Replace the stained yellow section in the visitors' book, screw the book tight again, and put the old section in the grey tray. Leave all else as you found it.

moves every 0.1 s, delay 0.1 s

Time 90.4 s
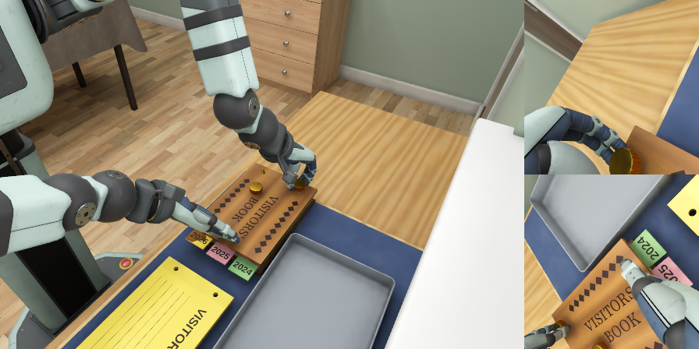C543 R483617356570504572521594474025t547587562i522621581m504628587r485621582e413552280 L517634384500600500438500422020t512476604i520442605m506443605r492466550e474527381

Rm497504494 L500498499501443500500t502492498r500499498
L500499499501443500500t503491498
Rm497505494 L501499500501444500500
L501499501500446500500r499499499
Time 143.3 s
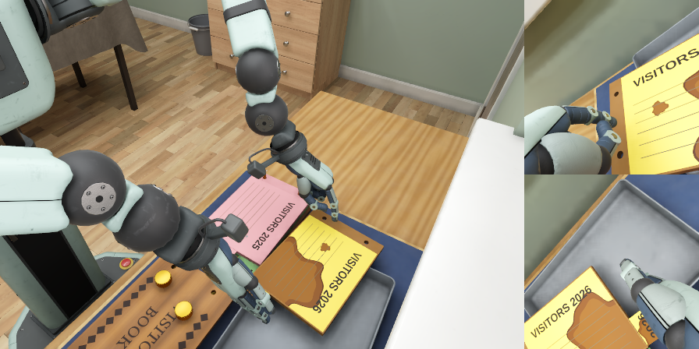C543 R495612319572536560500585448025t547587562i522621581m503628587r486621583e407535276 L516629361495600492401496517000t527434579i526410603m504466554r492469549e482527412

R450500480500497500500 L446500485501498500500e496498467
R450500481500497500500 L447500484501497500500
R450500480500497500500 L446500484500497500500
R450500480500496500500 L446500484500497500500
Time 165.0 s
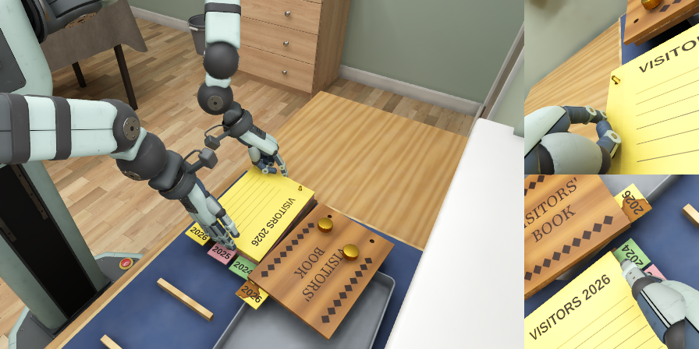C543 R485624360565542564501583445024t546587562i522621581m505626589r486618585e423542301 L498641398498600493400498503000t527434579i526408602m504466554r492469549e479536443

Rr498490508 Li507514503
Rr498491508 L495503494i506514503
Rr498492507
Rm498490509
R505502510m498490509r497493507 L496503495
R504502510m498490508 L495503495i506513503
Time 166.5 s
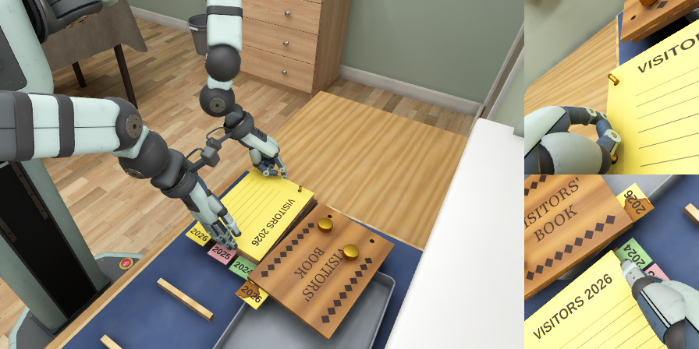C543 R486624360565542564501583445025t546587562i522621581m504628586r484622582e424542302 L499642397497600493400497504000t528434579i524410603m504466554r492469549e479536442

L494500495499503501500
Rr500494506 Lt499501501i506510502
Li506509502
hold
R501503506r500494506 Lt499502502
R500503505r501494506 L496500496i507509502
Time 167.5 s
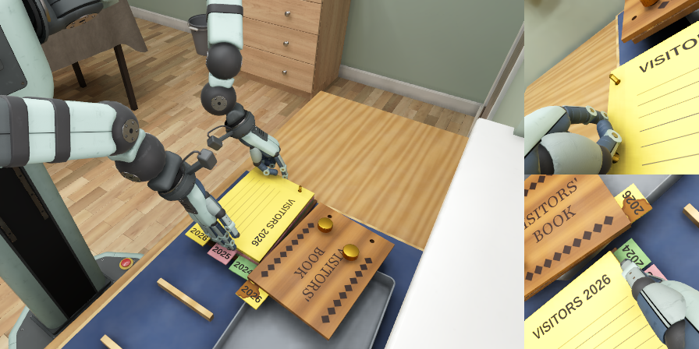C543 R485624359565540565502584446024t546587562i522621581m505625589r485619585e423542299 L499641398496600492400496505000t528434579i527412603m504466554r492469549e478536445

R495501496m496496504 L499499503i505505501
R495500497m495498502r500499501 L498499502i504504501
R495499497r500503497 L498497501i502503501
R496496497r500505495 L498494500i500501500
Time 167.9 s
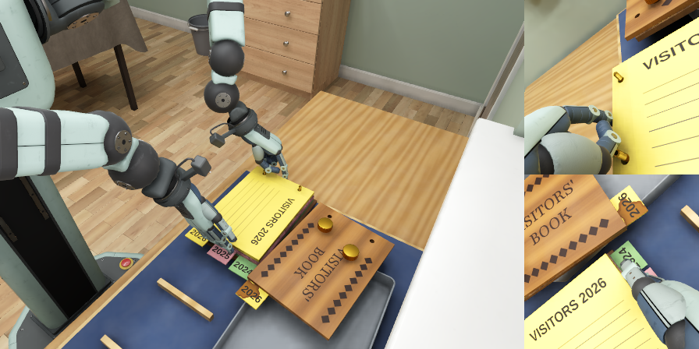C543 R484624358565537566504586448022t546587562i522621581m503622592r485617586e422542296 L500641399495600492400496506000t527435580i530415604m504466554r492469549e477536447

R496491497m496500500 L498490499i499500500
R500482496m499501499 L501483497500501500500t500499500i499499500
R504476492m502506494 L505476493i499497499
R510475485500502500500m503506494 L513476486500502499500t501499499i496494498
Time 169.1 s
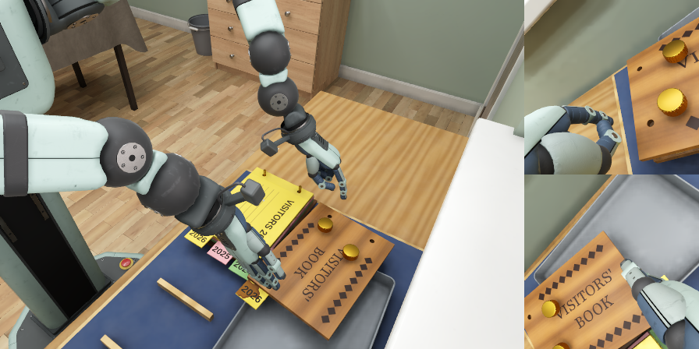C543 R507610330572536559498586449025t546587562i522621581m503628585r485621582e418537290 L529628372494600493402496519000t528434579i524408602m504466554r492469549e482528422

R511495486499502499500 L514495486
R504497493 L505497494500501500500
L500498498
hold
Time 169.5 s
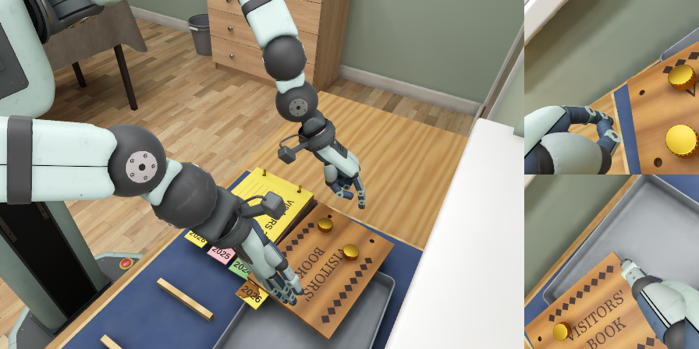C543 R510610326573536558498586449025t546587562i522621581m503628585r485621582e418537290 L533627368494600493402495521000t528434579i524408602m504466554r492469549e483528418

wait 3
R498500499
hold
hold
R498499500
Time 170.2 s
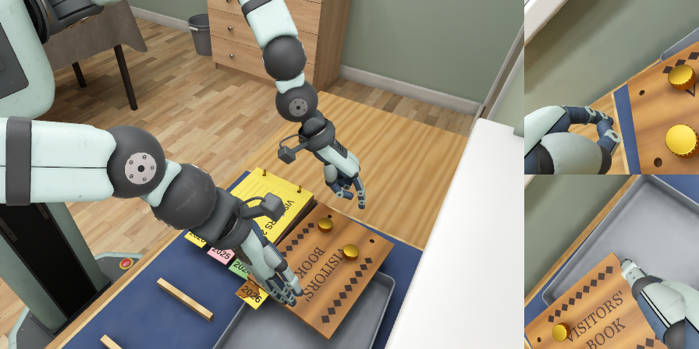C543 R510610325573536558498586449025t546587562i522621581m503628585r485621582e418537290 L533627368494600493402496521000t528434579i524408602m504466554r492469549e483529418

L499499500
L499500500
R499505499 L499505500500499499500
R499512498 L498511500
R499518498500499500500 L498517499500498500500
R499519498 L498519499
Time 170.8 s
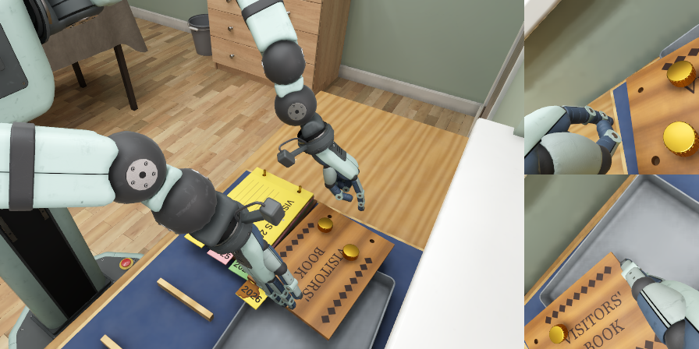C543 R510613325573536558498586449025t546587562i522621581m503628585r485621582e419540290 L533631368495600493402496520000t528434579i524408602m504466554r492469549e484531417

R499516498 L498516500500499500500
R499511499 L498511500
R499506501 L497506499
R500502503 L496501498
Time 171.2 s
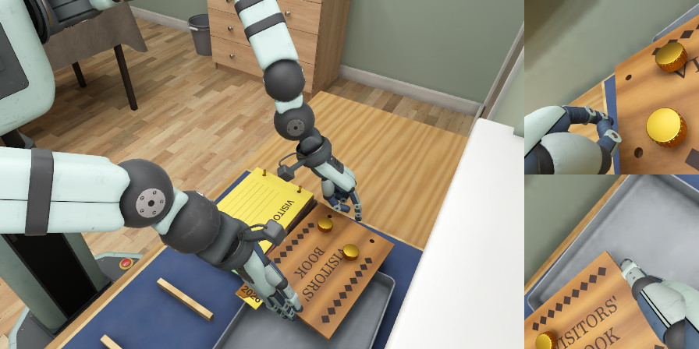C543 R510620325573536558499586449025t546587562i522621581m503628585r485621582e419544291 L533637368495600493402496519000t528434579i524408602m504466554r492469549e485535415

R502499504 L496499496
R503499506 L495499495
R504499506 L494499495
R504499506m500499501 L494499495
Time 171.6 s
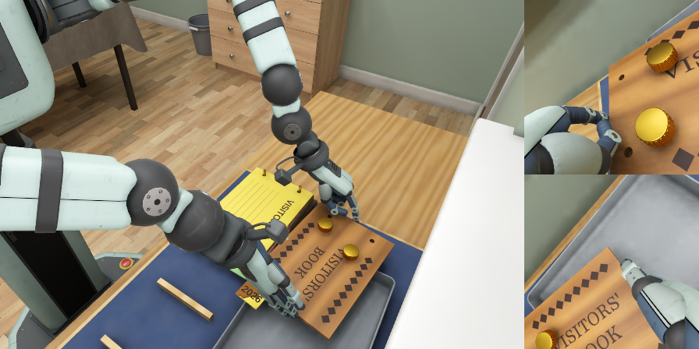C543 R512620326573537558498586448026t546587562i522621581m504629584r485622581e421545293 L531637366495600493402496518000t528434579i523407602m504466554r492469549e485535413

Rm500499502 L495499495
R501499504m500499502
Rm500499502
Rm500497504 Li503503501
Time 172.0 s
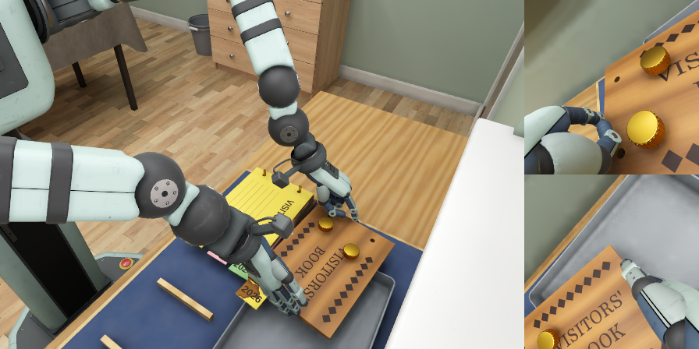C543 R513620327573538558497585448027t546587562i522621581m504632582r485624578e421545295 L531638366495600493402496517000t528434579i521405601m504466554r492469549e485535413

Rm500496505r500496505 Li503504501
Li504504501
Rm500495506r500495506 Li504504501
Rm500495506 L497498497i504505502
R501499504m500494507r499494507 L496498496i505505502
R502498505 L495499495
R502498506m500494507r500493507 L495499495
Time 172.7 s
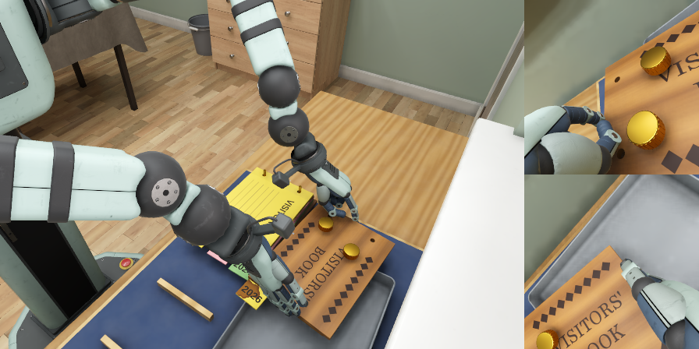C543 R513620327573538557497585447026t546587562i522621581m504631583r485624579e422545295 L531637366495600493402496517000t528434579i521406601m504466554r492469549e484535412

Rr500493508 L495498495i506506502
R502497506m500493508 L495497495i506507502
R502493506 L495494495
R501490506r500492509 L495491495i506508503
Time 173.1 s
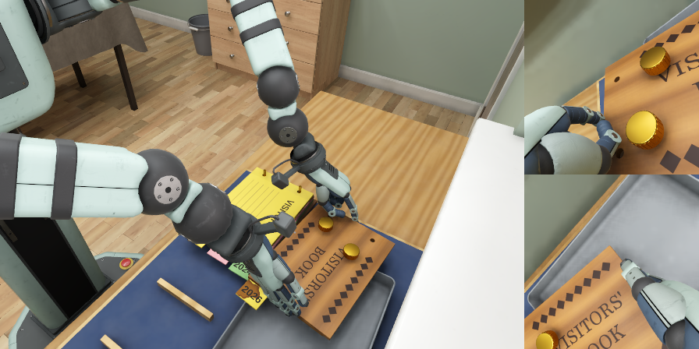C543 R513620327572539557496584447026t546587562i522621581m503631583r485624579e422544296 L530637366495600494401496516000t528434579i521406601m504466554r492469549e484534412

R501487507 L496488495i507508503
R501486507m500492509 L495487495
R501487506r500490510 L495488495e499496503
R502489506 L495490494i508508502e499497503
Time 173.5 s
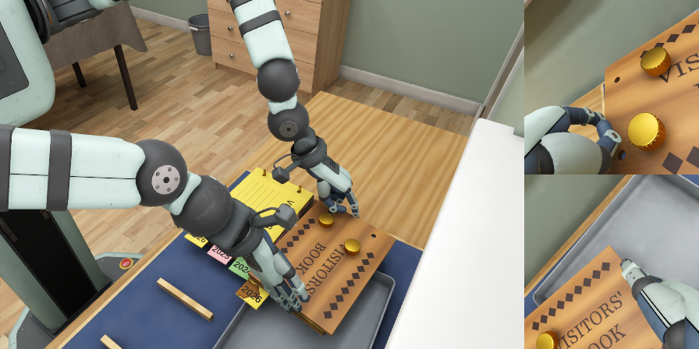C543 R513616327572539557496584447026t546587562i522621581m503631583r485624579e421542295 L530633366495600494401496516000t528434579i521406602m504466554r492469549e484532414

R502492506m501492509 L496494494
Rm501492509r500490510
Rr501489511 Li509508502
Li509509502
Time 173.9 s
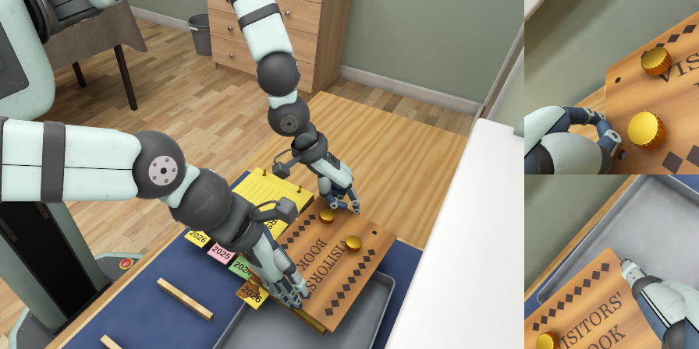C543 R513615327572539557496584446026t546587562i522621581m504630584r485623580e421541295 L530632366495600494401496516000t528434579i522407602m504466554r492469549e484531414

R501497508 L494497495i509509502
R497497511503498496500m500491508r500489511 L489497497i510509502
R491497516r500488512 L483497500
R481496522503498496500 L473497507499502500500
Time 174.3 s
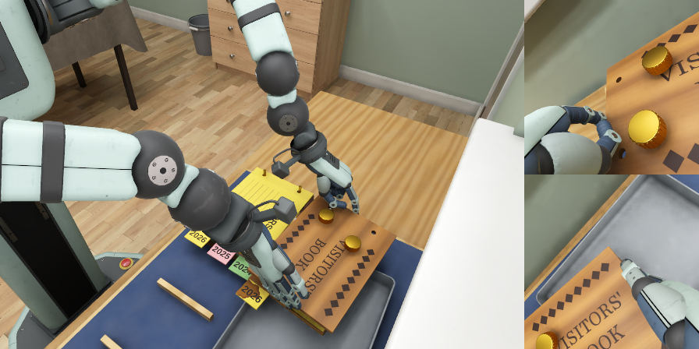C543 R511615328572539557497584446026t546587562i522621581m504630584r486623580e420540294 L529632367495600494401496516000t528434579i523407602m504466554r492469549e483531416

R473496527503497496500m500490510 L463497513499501500500i509510502
R468496530 L457498517499501500500
R466497532504496497500m499490510r500487512 L455498518499501500500i509510502
R466497532504496497500 L455498519499501500500e496498522
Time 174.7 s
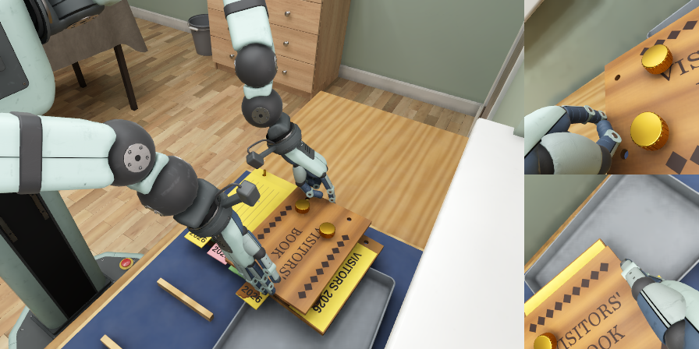C543 R499615336571539558499583445026t546587562i522621581m504630584r485623580e418536290 L516632375496600494401497512000t528434579i524407601m504466554r492469549e482527424

R467497531504496497500m499489510r500487513 L457498519499501501500
R470498530m500489510e499504496 L460500517i509511503
R473499527504497497500m500490510r500487512 L463501514499502500500
R479502523m500491509r500488511 L469503510499501500500i509512503
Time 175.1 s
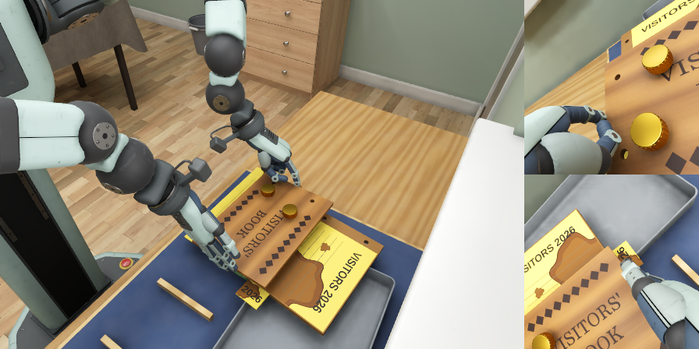C543 R484615345569540560501583444025t546587562i522621581m504629585r485622582e417535289 L500632385495600493401496510000t528434579i524406601m504466554r492469549e480528431

R484503520505498497500 L474504507
R489502517m500490510r501487511 L480504504i509512503
R493500514r501487512 L485502500i509513503
R497498512 L489500498
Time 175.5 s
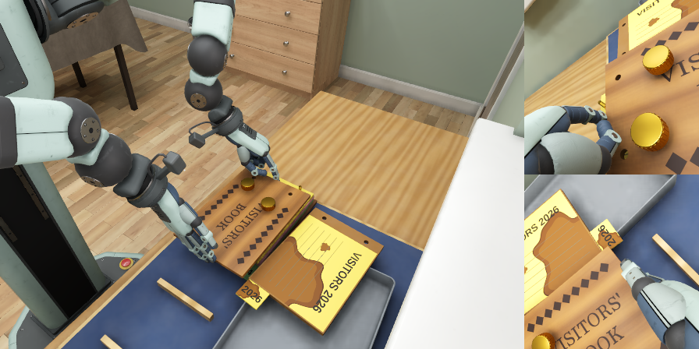C543 R477618350568540562501583445025t546587562i522621581m503629585r485622582e418535290 L492634390496600493400496508000t528434579i524407602m504466554r492469549e480529432

Rm500489511
hold
hold
hold
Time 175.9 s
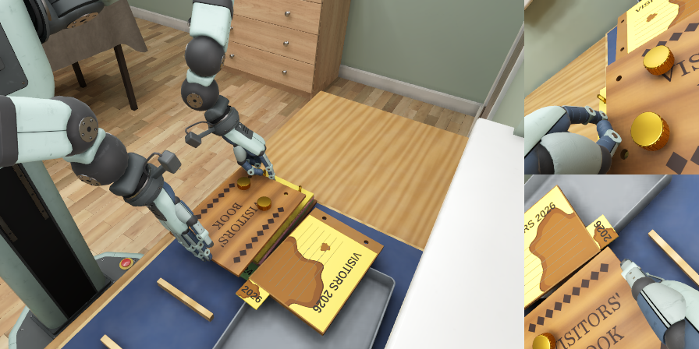C543 R476618350568540562501583445025t546587562i522621581m503629585r485622582e418535291 L491635390496600493400496508000t528434579i524407602m504466554r492469549e480529433

R509496515 L501498500499503500500
R515496522m501489511 L507497507
R517496527 L510497512
R516496527504498497500 L510498512
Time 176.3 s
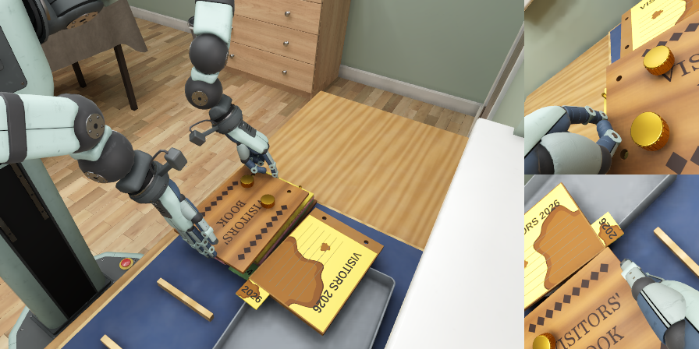C543 R479618354568540562501583445026t546587562i522621581m504629585r485622582e420536295 L494634394496600493400496508000t528434579i524407602m504466554r492469549e477530442

R514497522m500490510 L507499507499503500500
R510497516 L502499501e494506514
R506497511 L498499497e496505510
R504497510 Li509513502
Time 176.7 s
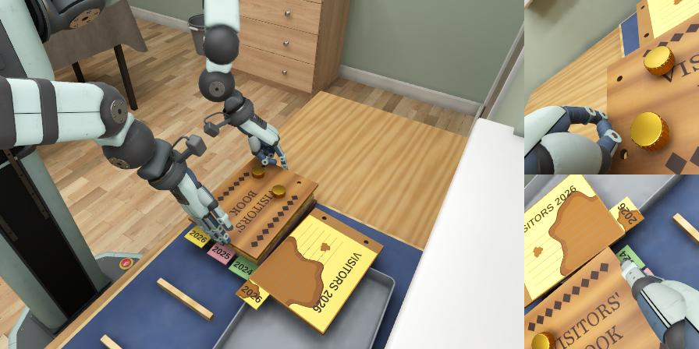C543 R484618359567540562502583444025t546587562i522621581m504629586r485622582e422538299 L498635399496600493400496507000t528434579i524408602m504466554r492469549e474532449

R503498509m500490509 L495499494
L495500494
R503498508 Li509511502
R503498508m500490510 L495499493
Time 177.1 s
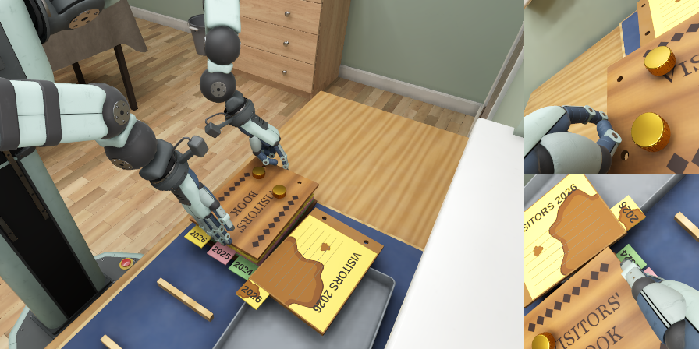C543 R484619359567540562502583444025t546587562i522621581m504629585r485622582e422538300 L499636399496600493400496507000t528434579i524409602m504466554r492469549e475533449

R503498509 L495500493
L495499494
R502498510 L494499495
R501498509
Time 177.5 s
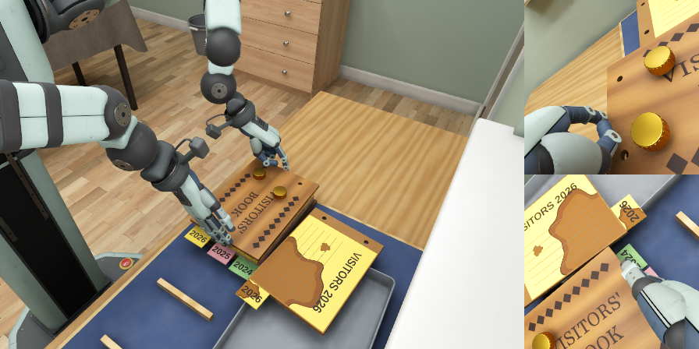C543 R484619359567540562502583444026t546587562i522621581m504629585r485622582e423538300 L499636399496600493400496507000t528434579i524409602m504466554r492469549e475533449

L493499493i509510502
R502498507m500489510 L494499492
R502499507 L495500493
R503499508 L495501494
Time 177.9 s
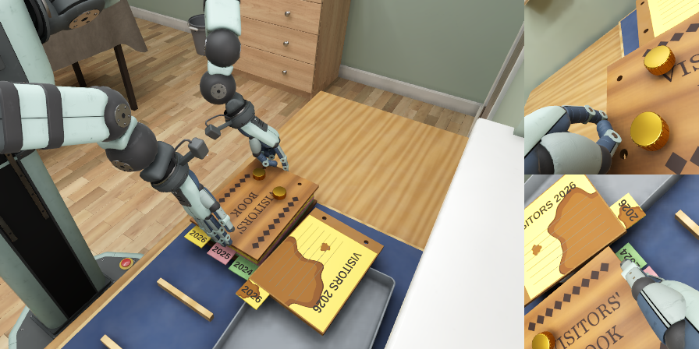C543 R484620359567540562502583444025t546587562i522621581m504629585r485622582e423539300 L499637399496600493400496507000t528434579i524408602m504466554r492469549e475534449

L495500494
Rm500489511r501487512
hold
hold
